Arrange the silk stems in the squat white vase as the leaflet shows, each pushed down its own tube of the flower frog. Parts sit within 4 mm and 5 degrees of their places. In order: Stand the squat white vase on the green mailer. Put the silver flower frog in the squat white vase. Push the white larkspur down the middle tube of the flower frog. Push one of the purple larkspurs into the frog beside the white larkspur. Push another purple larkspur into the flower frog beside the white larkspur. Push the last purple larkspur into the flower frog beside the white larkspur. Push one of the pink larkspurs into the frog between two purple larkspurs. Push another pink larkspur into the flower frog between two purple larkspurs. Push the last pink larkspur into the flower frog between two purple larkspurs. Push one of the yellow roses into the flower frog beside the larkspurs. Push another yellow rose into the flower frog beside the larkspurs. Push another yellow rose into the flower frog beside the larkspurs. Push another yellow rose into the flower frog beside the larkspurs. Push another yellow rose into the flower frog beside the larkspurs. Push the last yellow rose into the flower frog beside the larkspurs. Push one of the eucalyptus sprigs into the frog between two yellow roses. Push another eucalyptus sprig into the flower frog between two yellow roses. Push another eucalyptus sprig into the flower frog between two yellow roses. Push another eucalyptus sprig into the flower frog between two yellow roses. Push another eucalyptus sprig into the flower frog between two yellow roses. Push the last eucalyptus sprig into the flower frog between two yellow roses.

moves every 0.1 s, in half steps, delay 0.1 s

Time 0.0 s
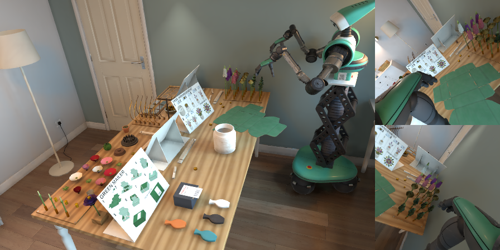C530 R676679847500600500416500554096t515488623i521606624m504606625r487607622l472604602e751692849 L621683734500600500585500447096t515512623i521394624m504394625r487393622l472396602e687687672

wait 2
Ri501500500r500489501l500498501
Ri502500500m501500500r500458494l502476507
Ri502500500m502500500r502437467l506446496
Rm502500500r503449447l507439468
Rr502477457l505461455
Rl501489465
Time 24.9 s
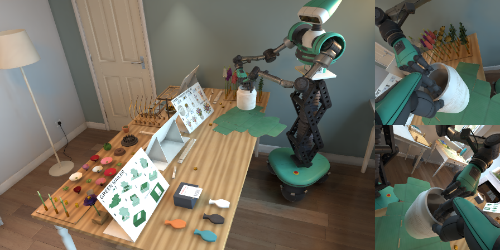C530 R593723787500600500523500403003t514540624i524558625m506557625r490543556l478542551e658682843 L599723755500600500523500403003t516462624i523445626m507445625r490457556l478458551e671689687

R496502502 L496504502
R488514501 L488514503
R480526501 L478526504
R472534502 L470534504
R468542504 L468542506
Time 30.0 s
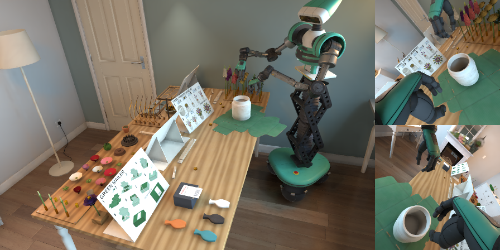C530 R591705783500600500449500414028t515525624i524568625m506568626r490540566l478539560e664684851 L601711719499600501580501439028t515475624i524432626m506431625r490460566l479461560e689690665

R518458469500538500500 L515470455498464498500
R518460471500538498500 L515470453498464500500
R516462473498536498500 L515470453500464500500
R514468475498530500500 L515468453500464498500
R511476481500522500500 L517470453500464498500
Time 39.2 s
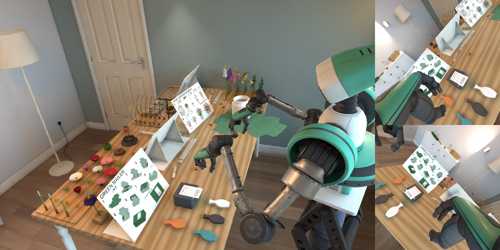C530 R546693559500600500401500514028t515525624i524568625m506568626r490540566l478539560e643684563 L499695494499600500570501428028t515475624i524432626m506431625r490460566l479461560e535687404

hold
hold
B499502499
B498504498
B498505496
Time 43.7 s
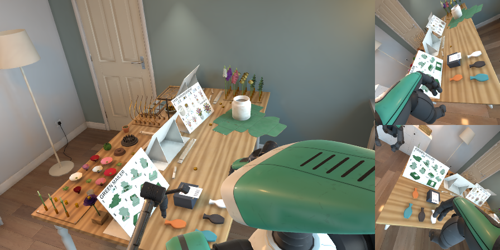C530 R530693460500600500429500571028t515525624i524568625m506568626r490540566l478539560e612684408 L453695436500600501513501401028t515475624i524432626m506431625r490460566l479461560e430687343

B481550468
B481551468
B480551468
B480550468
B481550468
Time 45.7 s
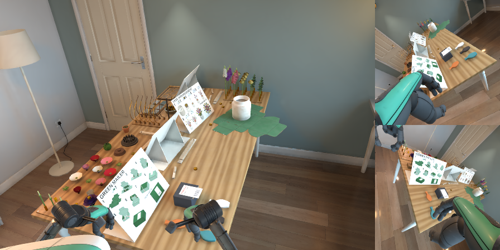C530 R482693405500600500468500595028t515525624i524568625m506568626r490540566l478539560e532684321 L402695418500600501468501405028t515475624i524432626m506431625r490460566l479461560e340687345

B485538475
B485538476
B485537477
B486535478
B487533479
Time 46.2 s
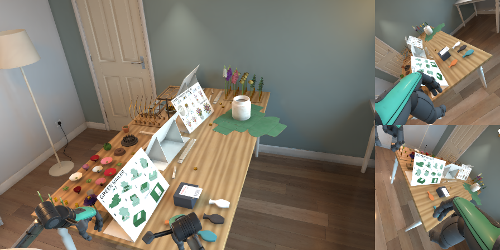C530 R469693397500600500477500597028t515525624i524568625m506568626r490540566l478539560e511684309 L392695417500600501459501409028t515475624i524432626m506431625r490460566l479461560e323687350

B487532479
B488531480
B488530481
B489528482
B489527483
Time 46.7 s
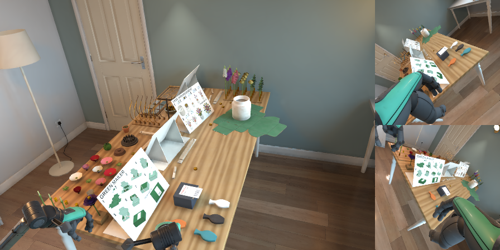C530 R458693390500600500485500599028t515525624i524568625m506568626r490540566l478539560e490684298 L382695417500600501451501413028t515475624i524432626m506431625r490460566l479461560e306687357

B490525484
B491523485
B491522486
B491521487
B492519488
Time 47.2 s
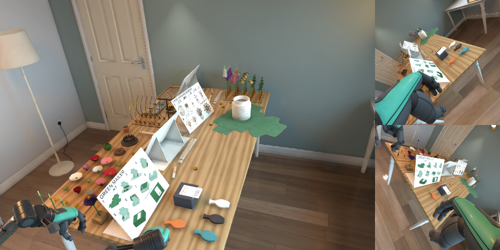C530 R450693387500600500491500600028t515525624i524568625m506568626r490540566l478539560e477684293 L376695418500600501447501415028t515475624i524432626m506431625r490460566l479461560e296687362

B493517489
B494515491
B495513492
B495512492
B496510493
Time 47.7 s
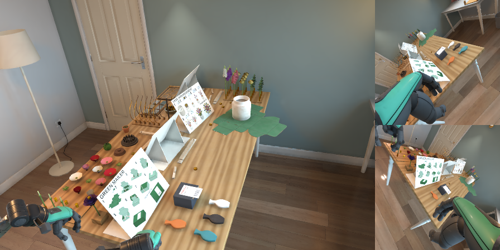C530 R444693385500600500494500600028t515525624i524568625m506568626r490540566l478539560e468684290 L372695418500600501444501417028t515475624i524432626m506431625r490460566l479461560e290687365

B497508495
B497507496
B498506497
B499503498
hold
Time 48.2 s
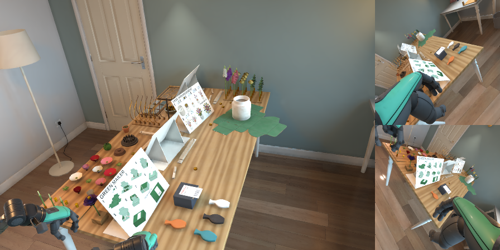C530 R442693384500600500496500600028t515525624i524568625m506568626r490540566l478539560e464684289 L370695418500600501443501418028t515475624i524432626m506431625r490460566l479461560e288687366

hold
hold
B500501500
B500503499
B500506498
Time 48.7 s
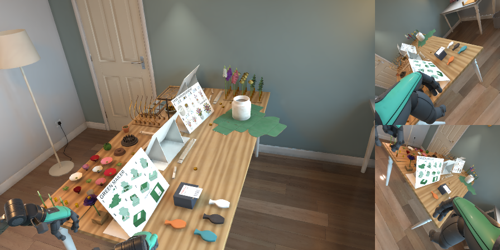C530 R442693384500600500496500600028t515525624i524568625m506568626r490540566l478539560e464684289 L370695418500600501442501418028t515475624i524432626m506431625r490460566l479461560e287687367

B500508498
B500511497
B501514496
B501516495
B501519495
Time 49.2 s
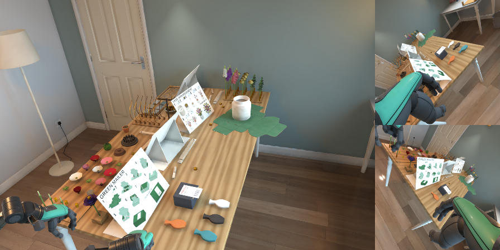C530 R438693386500600500497500600028t515525624i524568625m506568626r490540566l478539560e460684291 L366695421500600501441501419028t515475624i524432626m506431625r490460566l479461560e284687370

B500522494
B501524493
B501526493
B501528492
B501531491
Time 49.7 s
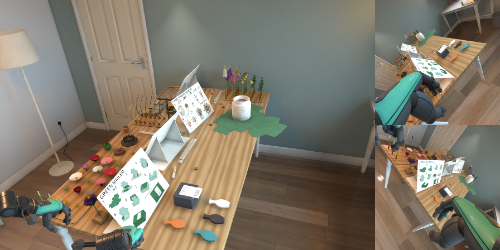C530 R429693391500600500499500600028t515525624i524568625m506568626r490540566l478539560e449684295 L358695428500600501439501420028t515475624i524432626m506431625r490460566l479461560e275687378

B501533491
B501536490
B502538489
B502540489
B502541488
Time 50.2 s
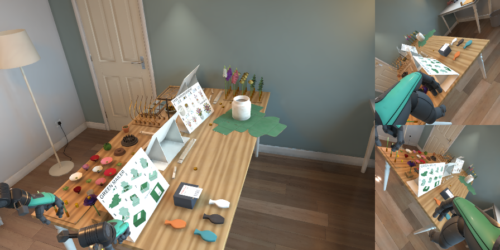C530 R417693398500600500503500600028t515525624i524568625m506568626r490540566l478539560e433684301 L347695438500600501436501423028t515475624i524432626m506431625r490460566l479461560e263687391

B502543487
B502546487
B501548487
B502549487
B502550486
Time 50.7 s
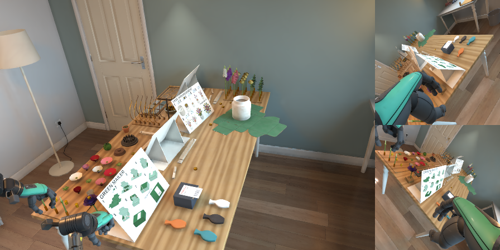C530 R401693409500600500508500600028t515525624i524568625m506568626r490540566l478539560e413684311 L333695452500600501433501426028t515475624i524432626m506431625r490460566l479461560e247687409

B502552485
B502553485
B503555485
B503556484
B503557484
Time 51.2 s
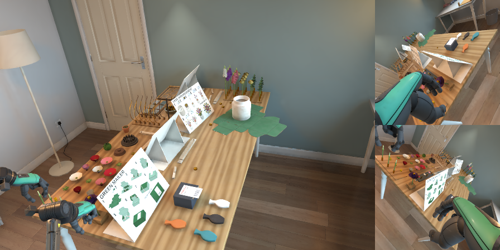C530 R383693422500600500514500599028t515525624i524568625m506568626r490540566l478539560e390684323 L318695469500600501429501430028t515475624i524432626m506431625r490460566l479461560e229687430

B502558484
B502559483
B503559483
B503560483
B503561483
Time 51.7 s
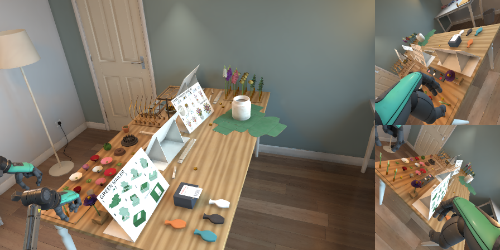C530 R362693439500600500521500598028t515525624i524568625m506568626r490540566l478539560e359684342 L300695490500600501424501435028t515475624i524432626m506431625r490460566l479461560e208687461

B503562483
B503562482
B502562482
B502562483
B503562483
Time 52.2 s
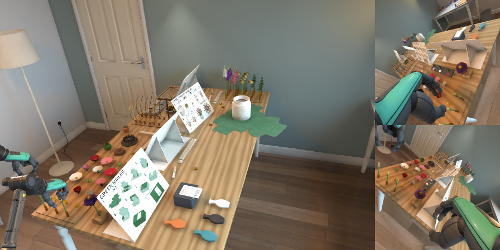C530 R344693456500600500526500596028t515525624i524568625m506568626r490540566l478539560e339684357 L286695510500600501420501440028t515475624i524432626m506431625r490460566l479461560e194687483

B503562482
B503561482
B503561483
B503561483
B502560483
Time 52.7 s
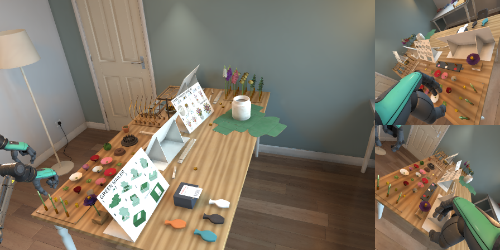C530 R325693477500600500533500594028t515525624i524568625m506568626r490540566l478539560e310684380 L271695536500600501416501446028t515475624i524432626m506431625r490460566l479461560e175687518

B502559483
B503559484
B503558484
B503557484
B502556484
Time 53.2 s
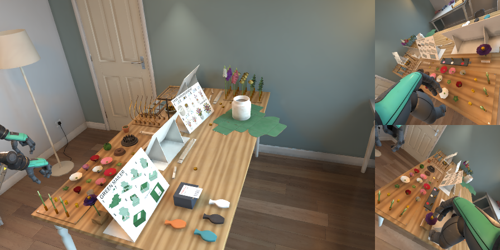C530 R311693494500600500539500592028t515525624i524568625m506568626r490540566l478539560e293684397 L260695556500600501413501451028t515475624i524432626m506431625r490460566l479461560e165687541

B502554484
B502553485
B503552486
B502550486
B502548486
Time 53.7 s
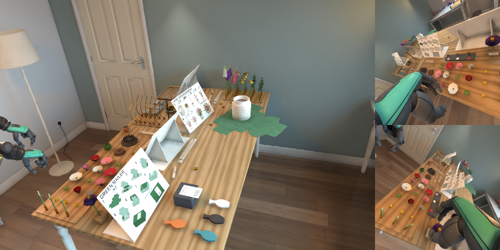C530 R297693514500600500544500590028t515525624i524568625m506568626r490540566l478539560e270684420 L250695579500600501410501456028t515475624i524432626m506431625r490460566l479461560e153687573

B502547487
B502546487
B502544488
B502541488
B501539489
